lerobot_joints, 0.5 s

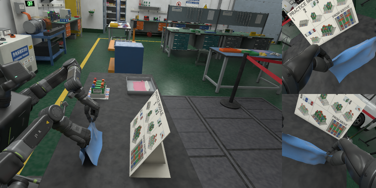R joints 128 47 -85 122 79 -83 81, 502 -114 909, -2 17 -98, 100 0 -2, 0, tips 16 41 123, 17 56 125, 7 45 63, -10 44 55, -22 42 50. L joints 142 41 -101 121 84 -72 86, 503 87 908, -2 -17 -99, -100 0 2, 0, tips 17 -38 124, 17 -51 123, 7 -45 63, -10 -43 56, -22 -42 51. Torso joints 103. Base. Camera 699 -784 1513, 7 90 -44, 100 -4 8
{"right_j1.pos": 128.2, "right_j2.pos": 46.9, "right_j3.pos": -85.0, "right_j4.pos": 122.2, "right_j5.pos": 79.5, "right_j6.pos": -82.5, "right_j7.pos": 80.8, "right_grip.pos": 0, "right_thumb_x.pos": 16.5, "right_thumb_y.pos": 41.1, "right_thumb_z.pos": 123.3, "right_index_x.pos": 17.3, "right_index_y.pos": 55.6, "right_index_z.pos": 124.7, "right_middle_x.pos": 6.5, "right_middle_y.pos": 44.9, "right_middle_z.pos": 62.6, "right_ring_x.pos": -10.1, "right_ring_y.pos": 43.7, "right_ring_z.pos": 55.4, "right_little_x.pos": -21.9, "right_little_y.pos": 42.1, "right_little_z.pos": 50.5, "left_j1.pos": 142.2, "left_j2.pos": 41.4, "left_j3.pos": -101.4, "left_j4.pos": 120.8, "left_j5.pos": 83.6, "left_j6.pos": -72.4, "left_j7.pos": 86.1, "left_grip.pos": 0, "left_thumb_x.pos": 16.8, "left_thumb_y.pos": -38.2, "left_thumb_z.pos": 124.1, "left_index_x.pos": 17.1, "left_index_y.pos": -51.1, "left_index_z.pos": 123.3, "left_middle_x.pos": 6.6, "left_middle_y.pos": -44.9, "left_middle_z.pos": 62.8, "left_ring_x.pos": -10.4, "left_ring_y.pos": -42.9, "left_ring_z.pos": 55.8, "left_little_x.pos": -22.0, "left_little_y.pos": -41.7, "left_little_z.pos": 51.3, "t1.pos": 103.0, "forward.pos": 0.0, "left.pos": 0.0, "turn_left.pos": 0.0}

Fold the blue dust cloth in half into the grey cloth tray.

{"right_j1.pos": 131.5, "right_j2.pos": 42.9, "right_j3.pos": -82.3, "right_j4.pos": 112.1, "right_j5.pos": 84.1, "right_j6.pos": -85.3, "right_j7.pos": 74.4, "right_grip.pos": 0, "right_thumb_x.pos": 16.9, "right_thumb_y.pos": 54.7, "right_thumb_z.pos": 118.1, "right_index_x.pos": 18.4, "right_index_y.pos": 41.4, "right_index_z.pos": 118.6, "right_middle_x.pos": 6.5, "right_middle_y.pos": 45.4, "right_middle_z.pos": 62.1, "right_ring_x.pos": -10.2, "right_ring_y.pos": 43.8, "right_ring_z.pos": 55.1, "right_little_x.pos": -21.7, "right_little_y.pos": 42.0, "right_little_z.pos": 50.2, "left_j1.pos": 145.3, "left_j2.pos": 39.8, "left_j3.pos": -99.3, "left_j4.pos": 111.5, "left_j5.pos": 90.1, "left_j6.pos": -74.2, "left_j7.pos": 77.5, "left_grip.pos": 0, "left_thumb_x.pos": 20.6, "left_thumb_y.pos": -74.1, "left_thumb_z.pos": 104.7, "left_index_x.pos": 23.1, "left_index_y.pos": -22.2, "left_index_z.pos": 105.3, "left_middle_x.pos": 6.5, "left_middle_y.pos": -44.7, "left_middle_z.pos": 62.9, "left_ring_x.pos": -10.2, "left_ring_y.pos": -42.5, "left_ring_z.pos": 55.9, "left_little_x.pos": -21.5, "left_little_y.pos": -41.1, "left_little_z.pos": 51.9, "t1.pos": 102.4, "forward.pos": 0.0, "left.pos": 0.0, "turn_left.pos": 0.0}
